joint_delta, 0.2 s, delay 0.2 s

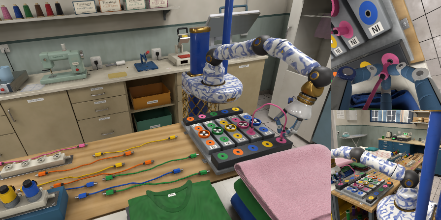R joints -18 65 -32 46 12 78 -33, 670 -5 100, -8 -30 -95, 84 50 -23, 9, tips 0 -14 143, 9 6 143, -11 6 143. Torso joints 583. Base. Camera 1179 -643 612, -85 22 -48, 29 96 -7

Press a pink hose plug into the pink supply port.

R504509505500503492500518t499527481i468484471m533476465 B500500500
